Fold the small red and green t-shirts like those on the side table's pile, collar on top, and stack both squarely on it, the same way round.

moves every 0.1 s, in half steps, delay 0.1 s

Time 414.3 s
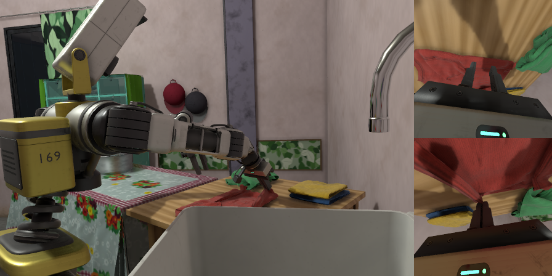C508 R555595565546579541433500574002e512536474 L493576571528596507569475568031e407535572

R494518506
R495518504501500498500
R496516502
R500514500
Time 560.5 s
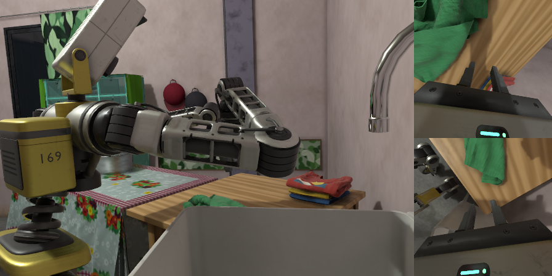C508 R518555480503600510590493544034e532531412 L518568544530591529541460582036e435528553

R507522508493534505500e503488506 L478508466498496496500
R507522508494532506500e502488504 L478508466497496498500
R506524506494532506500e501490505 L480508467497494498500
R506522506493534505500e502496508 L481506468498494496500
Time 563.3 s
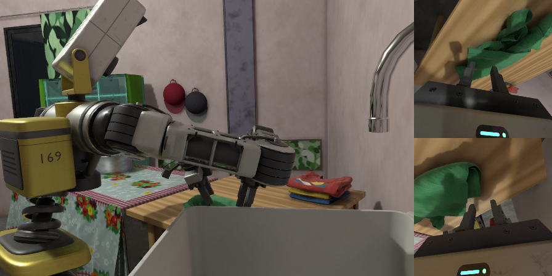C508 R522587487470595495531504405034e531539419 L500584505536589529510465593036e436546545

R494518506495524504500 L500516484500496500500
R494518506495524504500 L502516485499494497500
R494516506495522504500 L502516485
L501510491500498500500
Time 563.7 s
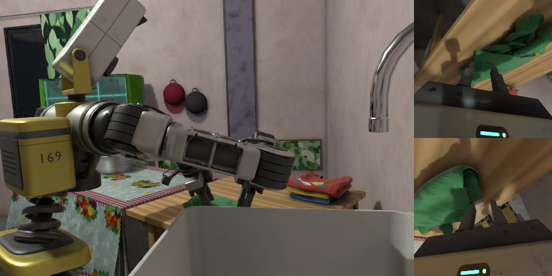C508 R521591488467594497513501401034e531541418 L500587501536588530506465594036e437548542

R499504502500504500500 L499504497500498500500
L500500500
hold
L500500500
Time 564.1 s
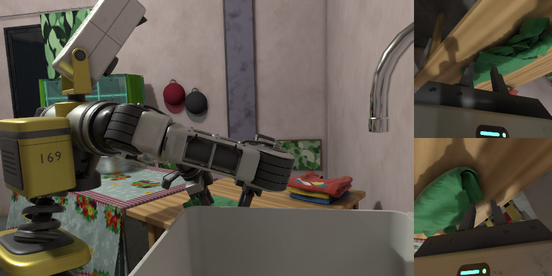C508 R520592489466594498507500400034e531541419 L500589500536588531505465594036e438549541

R499508502 L500510500504500500500e503494499
R498516503 L499518502506500501500
R497520505 L501522503509500501500
R496518507 L499524502509500501497
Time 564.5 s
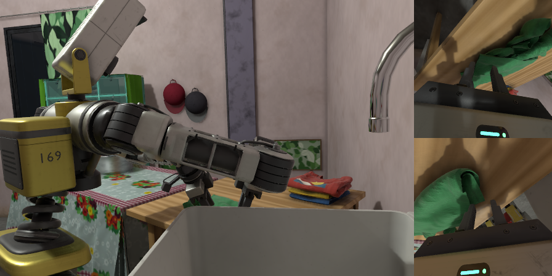C508 R520595489466594498507500400034e530542419 L500591500536587534505462593036e438548540

R498518508 L498524503509500501500
R499518506 L498522503509500501500
R500518504 L499522502509500501500
R497518505 L499522502506498501500
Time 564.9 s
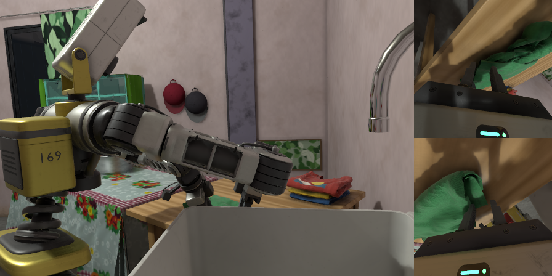C508 R520599491466594498507500400034e530544420 L500596501535585540505456590033e439550539

L499514502504498500500
R499504502
hold
hold
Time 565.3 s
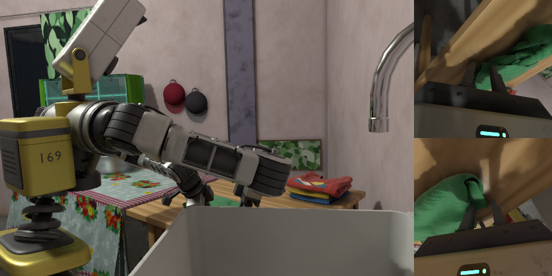C508 R519601492466594498507500400034e530545421 L499599501535584543504453588033e439551537

hold
L501498503500500500493
L501498505500500500487
L500498507
L499498506500500500494
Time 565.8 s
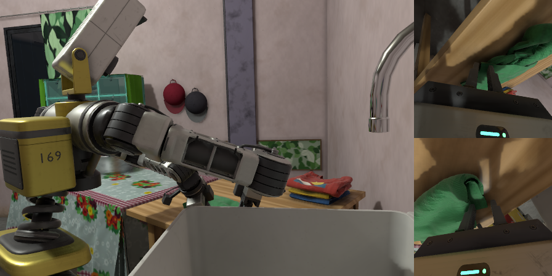C508 R519601492466594498507500400034e530545421 L500598502535584542504453588020e439551538

L500498504
L501498505500500500493
L500496507500500500493
L500496507500500500495
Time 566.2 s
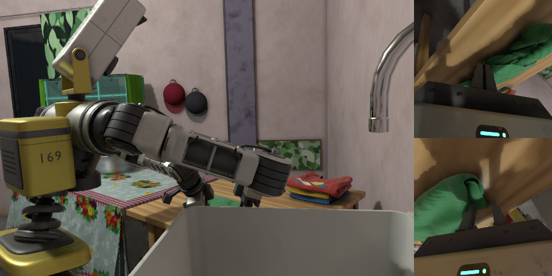C508 R519601492466594498507501400034e530545421 L500598503535584542504453588004e438550538

L501496505
L501498503
hold
hold
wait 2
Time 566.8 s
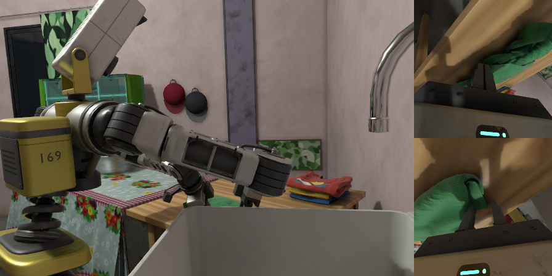C508 R519601492466594498507501400034e530545421 L500597504535584542504453588002e438550539

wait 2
R500504500
R500506500
R500506500
R500506500
hold
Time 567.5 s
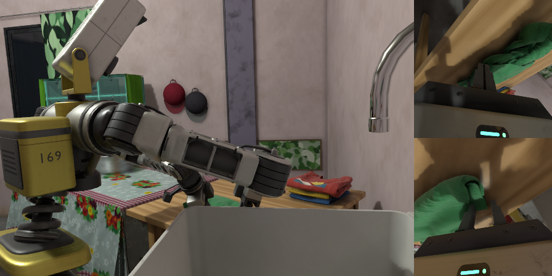C508 R519601492466594498507501400034e530545421 L500597504535584542504453588002e438550539

hold
R501504498
R499506497
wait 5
R500506500
hold
R499506502497500501494
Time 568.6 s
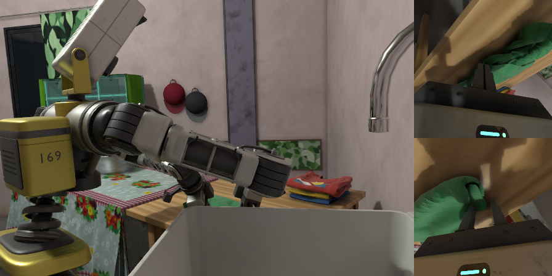C508 R519602492466594499507501400034e529545421 L500597504535584542504453588002e438550539

R498506503
R498504503498500499490
R499504502
R501506503498500499495
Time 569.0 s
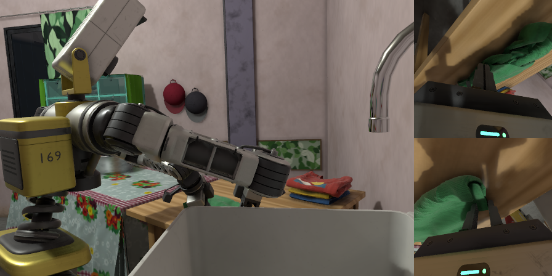C508 R519602493466594498507501400024e529545422 L500597504535584542504453588002e438550539

R500506504
R500504504500500500496
R500506504
R498506503498500499493
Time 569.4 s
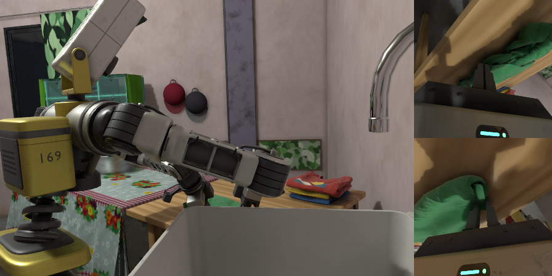C508 R519602493466594498507501400015e529546423 L500597504535584542504453588002e438550539

R498506503498500499493
R500506500499500502495
R500506500499500502500
hold
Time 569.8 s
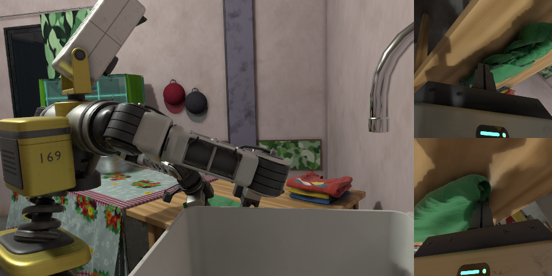C508 R519602494466594498507501400002e529546424 L500597504535584542504453588002e438550539

hold
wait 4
R501500498499490497500 L497488505499504502500
R502492497501480494500 L495474509499506502500
R504484498502478492500 L493468512499506502500
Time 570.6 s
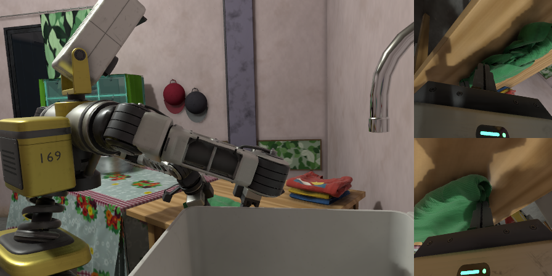C508 R519602494466594497510501400002e529546424 L499596504535584542505454588002e438550540

R503478499501478494500 L491466511502506501500
R502474501500476493500 L489466515502506501500
R502472501500476493500 L489466515501508503500
R502472501501478494500 L488466516499508502500
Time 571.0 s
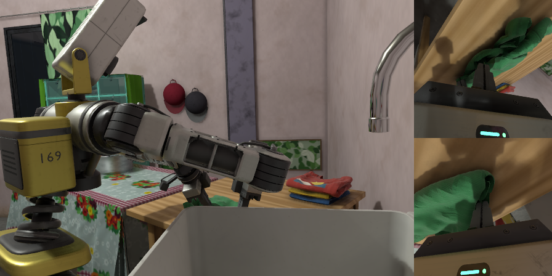C508 R520598494472596493527500404002e530543426 L498589507536584541510453588002e437546544

R500470500501476494500 L488464516500506500500
R499468502502472492500 L487464518502506501500
R500464504502470492500 L486462520501510503500e488470528
R498460503502468492500 L483464525501510503500e484458535
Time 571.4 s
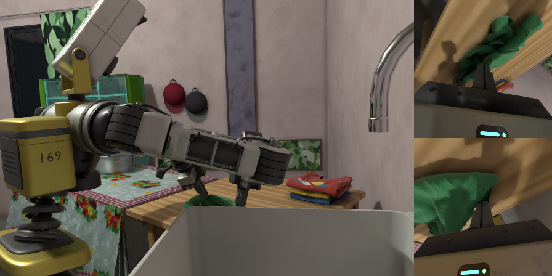C508 R520591494479597489544500410002e531540428 L495581511538584539515453587002e434543549

R497458505503468490500 L482462527499510502500e481452537
R496456507502468489500e507470516 L480462527499510502500e475460536
R495452509501468491500e508458518 L479460529501510503500
R494448510502468492500e507452516 L478460531501510503500
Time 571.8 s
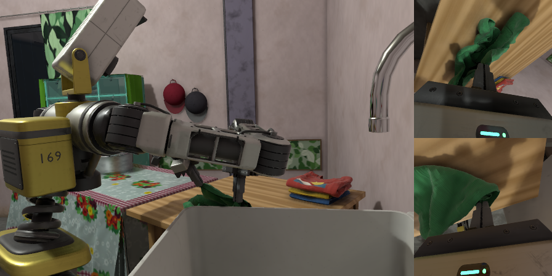C508 R520582495489599487564497423002e532535431 L491573516540585535522454586002e430534557

R492448509502470492500e505452515 L477460533501510503500
R492446509501470491500e503442515 L477460533501510503500e466468531
R492446509501468491500e500434512 L477458533501510503500e464452530
R491444511503468490500e498434511 L477456533499510502500e458454529
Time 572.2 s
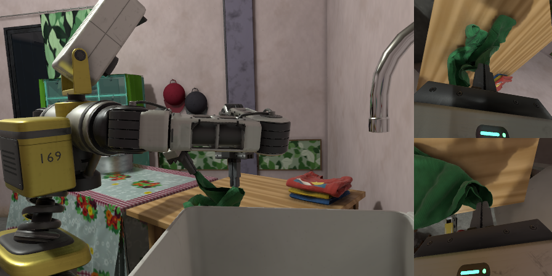C508 R518570497499599487580493440002e534524434 L486564523541585533530454583002e423528564

R491444511503468490500e497438510 L478456531499510502500e460468525
R492444509502468492500e494448510 L479458529501510503500e460476521
R492446509502468492500e493452508 L480458527501510503500
R492446509502468492500e492450507 L481456526501510503500
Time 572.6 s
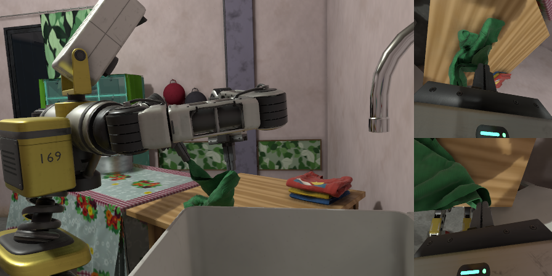C508 R516558499509599490591488461001e533511437 L481555530542586530537454581002e414520570

R491446508501470491500e490446501 L482454524502510501500
R493448508502470489500e488450500 L484454521500508500500
R494448506502470492500e489460498 L485454519499508502500
R494448506502470492500e488460497 L485454519501508503500
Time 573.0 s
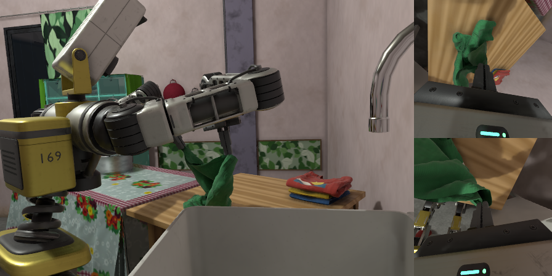C508 R515547501518598494597482483001e531500438 L477545535543586527543454578002e407515573

R494450506502472492500e486456496 L485454519501508503500
R492450507502472492500e488464497 L486452517502508501500
R492448507502472492500e489472498 L486452517500508500500
R493448505501472491500e487468495 L486452517499508502500
